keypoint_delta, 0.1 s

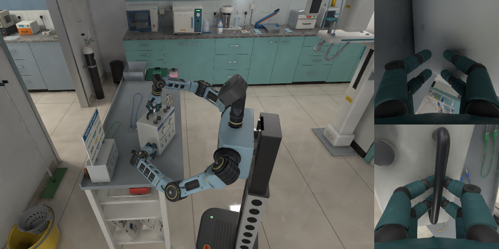R -226 819 1249, -24 97 7, -93 -26 26, 0, tips 19 -3 127, 19 6 131, -19 3 129, -19 -5 130. L -226 1009 1086, 24 47 85, 12 -88 45, 18, tips 18 18 132, 19 -16 131, -19 -16 131, -19 15 130. Base. Camera 1928, 0 60 80, 100 1 0

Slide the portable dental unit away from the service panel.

R504497500500500499500500499t500521486i500461465m500465469r500538467 L508498506501495502499508496t501508501i500500500m500500500r500535505 B500500500
